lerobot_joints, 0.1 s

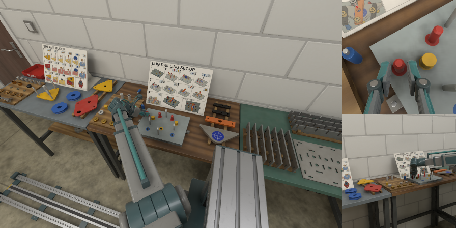R joints 47 83 48 52 -45 -73 83, 347 -548 55, -35 -61 -71, -87 50 0, 24. Torso joints 674. Base. Camera -21 93 786, 20 -67 -72, -96 -29 0
{"j1.pos": 47.3, "j2.pos": 83.1, "j3.pos": 48.5, "j4.pos": 52.3, "j5.pos": -44.7, "j6.pos": -73.0, "j7.pos": 82.6, "grip.pos": 25, "t1.pos": 674.3, "forward.pos": 0.0, "left.pos": 0.0, "turn_left.pos": 0.0}

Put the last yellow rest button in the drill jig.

{"j1.pos": 46.7, "j2.pos": 86.5, "j3.pos": 52.3, "j4.pos": 56.1, "j5.pos": -41.2, "j6.pos": -76.2, "j7.pos": 79.4, "grip.pos": 25, "t1.pos": 674.4, "forward.pos": 0.0, "left.pos": 0.0, "turn_left.pos": 0.0}
